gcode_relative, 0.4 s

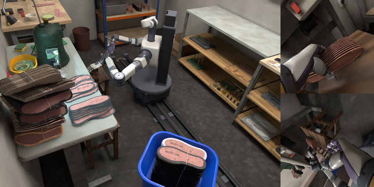R 519 -25 532, -3 95 31, 11 31 -94, 47, tips 15 16 124, 21 78 125, 4 77 125, -12 78 122, -27 80 110. L 544 361 466, 24 20 -95, -74 -60 -31, 96, tips 15 9 124, 21 -108 123, 3 -101 125, -13 -102 122, -28 -108 100. Base. Camera -209 1945 1706, 12 -75 -65, -97 -21 6

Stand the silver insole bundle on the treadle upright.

T1 G91 G1 X0.0 Y0.0 Z0.0 A0.0 B0.0 C0.0 S46.9
T2 G91 G1 X0.0 Y0.0 Z17.5
T2 M100 (thumb) 2.6 15.5 -7.7
T2 M100 (index) 0.0 -16.5 -8.7
T2 M100 (middle) 0.6 -16.8 -7.4
T2 M100 (ring) 0.0 -16.9 -7.9
T2 M100 (little) 0.5 -7.3 -6.3
